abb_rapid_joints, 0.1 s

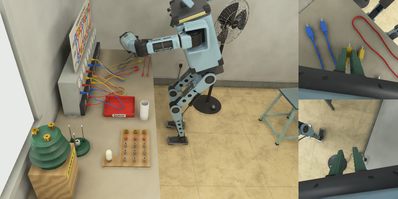R joints 99 145 -104 128 98 -55 -53, 108 -552 102, 22 12 -97, 49 -87 0, 22. L joints 100 6 -97 73 109 -74 -85, 422 -71 37, -42 -26 -87, -54 84 1, 11. Torso joints 424. Base. Camera 387 1773 1117, -4 -77 -64, -100 0 6
T_ROB_R: MoveAbsJ [99.0,145.2,-104.0,128.5,98.4,-54.6,-53.4], vmax, fine, tool0;
T_ROB_R: g_MoveTo 21.7;
T_ROB_L: MoveAbsJ [100.0,5.5,-97.2,73.4,108.6,-73.6,-84.9], vmax, fine, tool0;
T_ROB_L: g_MoveTo 10.7;
Set_torso [424.5];
Set_base [0.0,0.0,0.0];

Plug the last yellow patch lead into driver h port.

T_ROB_R: MoveAbsJ [99.0,145.2,-104.0,128.5,98.4,-54.6,-53.3], vmax, fine, tool0;
T_ROB_L: MoveAbsJ [101.9,9.9,-95.5,79.0,107.9,-69.5,-72.4], vmax, fine, tool0;
T_ROB_L: g_MoveTo 0.0;
